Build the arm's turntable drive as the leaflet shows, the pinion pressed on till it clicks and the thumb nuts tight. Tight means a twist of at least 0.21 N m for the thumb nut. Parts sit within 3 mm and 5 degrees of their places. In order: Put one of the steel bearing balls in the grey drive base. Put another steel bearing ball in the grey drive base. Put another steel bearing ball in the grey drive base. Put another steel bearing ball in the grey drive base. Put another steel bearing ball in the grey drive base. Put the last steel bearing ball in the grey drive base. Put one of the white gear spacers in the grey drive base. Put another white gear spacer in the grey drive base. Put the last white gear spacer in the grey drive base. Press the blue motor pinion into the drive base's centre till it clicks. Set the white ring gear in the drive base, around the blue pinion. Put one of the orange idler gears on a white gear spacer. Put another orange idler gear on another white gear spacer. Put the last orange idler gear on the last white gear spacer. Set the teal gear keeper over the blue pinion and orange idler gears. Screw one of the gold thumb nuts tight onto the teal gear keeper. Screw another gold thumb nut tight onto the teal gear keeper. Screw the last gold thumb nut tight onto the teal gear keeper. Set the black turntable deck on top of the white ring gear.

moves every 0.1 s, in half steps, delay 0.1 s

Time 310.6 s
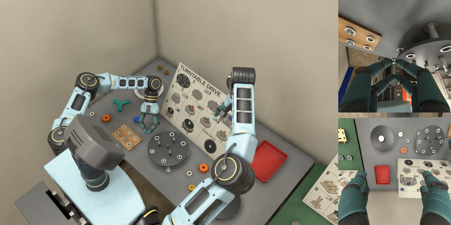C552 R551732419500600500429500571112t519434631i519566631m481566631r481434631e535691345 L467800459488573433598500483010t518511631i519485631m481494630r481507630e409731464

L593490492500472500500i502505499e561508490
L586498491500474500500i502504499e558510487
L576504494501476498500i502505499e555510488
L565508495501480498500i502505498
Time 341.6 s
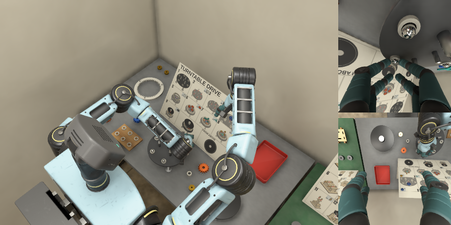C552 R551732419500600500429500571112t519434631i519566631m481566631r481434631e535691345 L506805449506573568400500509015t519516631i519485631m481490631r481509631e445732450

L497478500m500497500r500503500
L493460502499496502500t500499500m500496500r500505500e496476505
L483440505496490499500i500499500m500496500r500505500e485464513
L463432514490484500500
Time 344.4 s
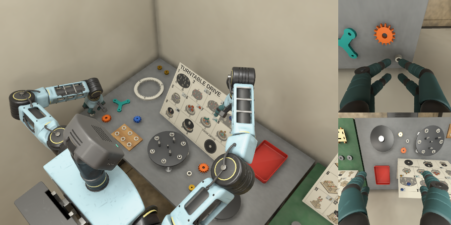C552 R551732419500600500429500571112t519434631i519566631m481566631r481434631e535691346 L393808502476594524429500430014t519515631i519485631m481485631r481515631e351730442

L469524511
L488518503
hold
hold
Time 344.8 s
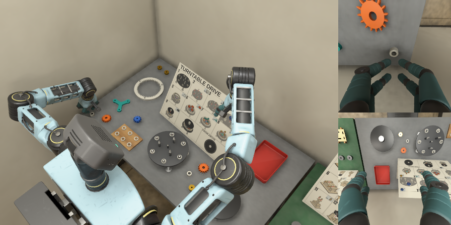C552 R551732419500600500429500571112t519434631i519566631m481566631r481434631e535691346 L385813506476594523430499429014t519515631i519485631m481485631r481515631e351730441

hold
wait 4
L500504497t500508501i500492501m500492500r500508500
L501510498
L501516498i500493500
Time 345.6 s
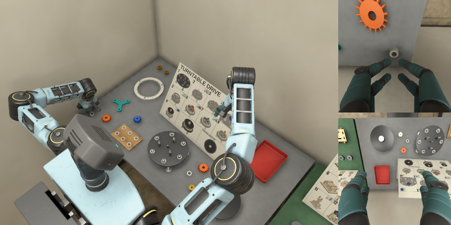C552 R551732419500600500429500571112t519434631i519566631m481566631r481434631e535691346 L385814506476594524430500429017t519517631i519484631m481484631r481516631e351730441

L501522498
L501526498
L500528497
L500522497501500498500
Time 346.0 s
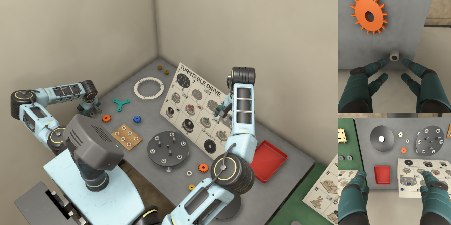C552 R551732419500600500429500571112t519434631i519566631m481566631r481434631e535691346 L385817506475594524430499429030t519523631i519477631m481477631r481523631e352730443

L500516497
hold
hold
hold
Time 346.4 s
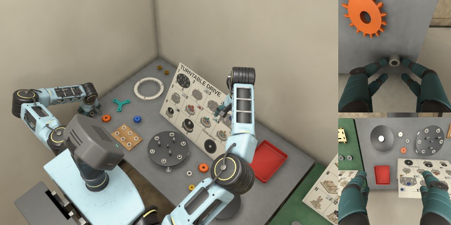C552 R551732419500600500429500571112t519434631i519566631m481566631r481434631e535691345 L385821506476594524430500429030t519523631i519477631m481477631r481523631e354730444

Lt500494500i500504500m500505500r500494500
hold
Lt500494500i500504500m500505500r500494500
Lt500495500i500504500m500505500r500495500
Li500504500m500504500
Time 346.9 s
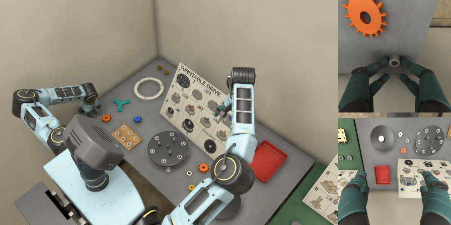C552 R551732419500600500429500571112t519434631i519566631m481566631r481434631e535691346 L385821506476594524430500429021t519518632i519480631m481482631r481518631e354730444

Lt500498499i500501500
Lt500495498i500506498m500505498r500494498
Lt500492496i500511496m500510496r500489495
Lt500493498i500510497m500507497r500492497
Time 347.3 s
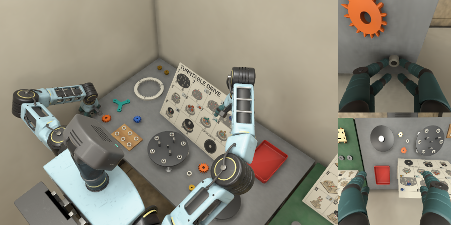C552 R551732419500600500429500571112t519434631i519566631m481566631r481434631e535691346 L386821506476594524430500429018t518515631i519482631m481486631r481514631e354730444

Lt500496499i500506498m500501499r500499499
L500494497i500507498r500502501
L500488497i500506498m500498501
L500482497
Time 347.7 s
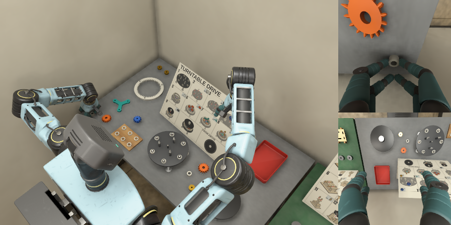C552 R551732419500600500429500571112t519434631i519566631m481566631r481434631e535691346 L385821506476594524430500429017t518515631i519482631m481490628r481508629e353730444

L500476497
L500470497
L500470497t500497499m500499500r500501500
L500476497
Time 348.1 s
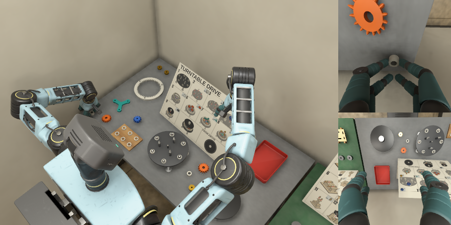C552 R551732419500600500429500571112t519434631i519566631m481566631r481434631e535691346 L385817506476594524430500429017t518515631i519482631m481490629r481509629e352730443

L500486497i500505498
Li500506498
Lt500496499m500501500r500499500
Li500507498
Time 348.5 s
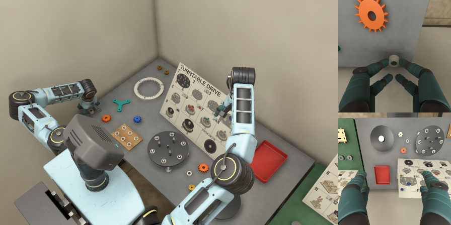C552 R551732419500600500429500571112t519434631i519566631m481566631r481434631e535691346 L385815506476594524430500429017t518515631i519482631m481489629r481509629e351730442

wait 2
L509496492
L521492486i500506498m500499500r500501500
L543488475502504501500i500505498
L562484463502508501500t500497499i500505499
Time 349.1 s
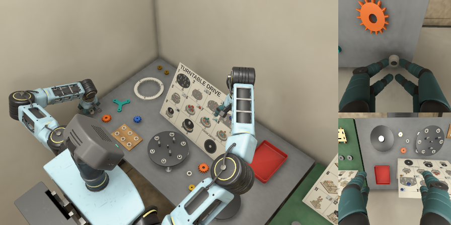C552 R551732419500600500429500571112t519434631i519566631m481566631r481434631e535691346 L387814505476594524430500429017t518515631i519482631m481490629r481509629e351730442

L584480449500524500500
L598476440500540500500i500506498
L607474434500550500500t500496498i500508497m500502499r500498499
L610474431500556500500t500495498i500509497m500503499r500497499
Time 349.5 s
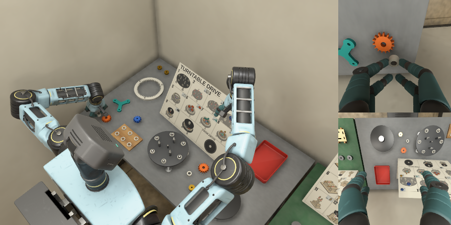C552 R551732419500600500429500571112t519434631i519566631m481566631r481434631e535691346 L399811498479594527422500438017t518515631i519482631m481489629r481509629e352729443

L610474431498556499500t500493497i500510496m500505498r500495498
L611474432498558499500t500491497i500513496m500506498r500494498
L611472432498556499500t500490496i500515494m500507497r500493497
L611472432498558499500i500516494m500507497
